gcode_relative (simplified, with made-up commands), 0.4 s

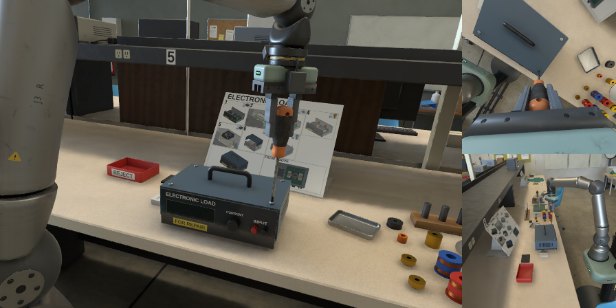R 389 -282 259, 0 0 -100, 63 -78 0, 32. Base. Camera -194 -362 388, 91 28 -30, 31 -95 6

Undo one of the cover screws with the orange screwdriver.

G91 G1 X-1.2 Y2.3 Z0.1 A-0.3 B0.3 C49.9 S21.7
